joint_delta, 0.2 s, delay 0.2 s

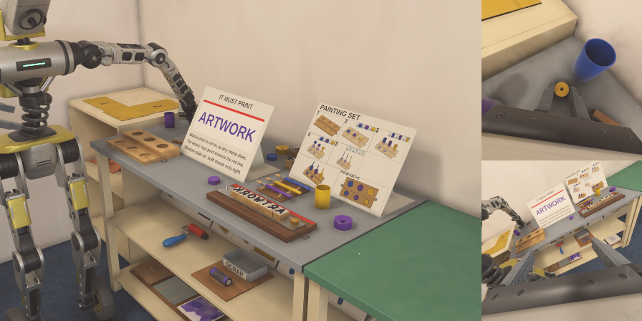R joints 23 46 0 115 -67 84 -32, 388 -172 1141, 10 92 -38, 97 -18 -18, 110. L joints -6 87 -96 53 99 -17 -58, -97 799 818, -46 50 -74, 74 67 0, 28. Torso joints 479. Base. Camera 1915 -591 1579, -71 60 -37, 64 76 0

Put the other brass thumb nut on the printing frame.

R499500501500500500499500 L500520499526482504518488 B500500500
